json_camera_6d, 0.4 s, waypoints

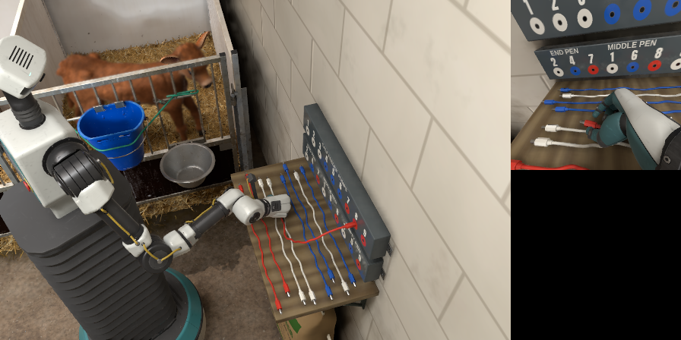R 81 103 1674, 1 -2 100, 100 -7 -1, 11, tips 15 29 124, 15 65 125, 6 44 74, -10 40 66, -22 39 59. Base. Camera 1350, -5 -67 -74
{"arm": {"position": [0.081, 0.103, 1.674], "rotation": [-0.072, -0.997, -0.015, 0.997, -0.072, -0.013], "gripper": 0.011, "thumb": [0.015, 0.029, 0.124], "index": [0.015, 0.065, 0.125], "middle": [0.006, 0.044, 0.074], "ring": [-0.010, 0.040, 0.066], "little": [-0.022, 0.039, 0.059]}, "base": [0.000, 0.000, 0.000]}

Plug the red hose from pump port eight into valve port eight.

{"arm": {"position": [0.094, 0.108, 1.690], "rotation": [-0.064, -0.998, -0.011, 0.998, -0.063, -0.021], "gripper": 0.011, "thumb": [0.015, 0.028, 0.125], "index": [0.015, 0.065, 0.125], "middle": [0.006, 0.044, 0.074], "ring": [-0.010, 0.040, 0.066], "little": [-0.021, 0.039, 0.059]}, "base": [0.000, 0.000, 0.000]}
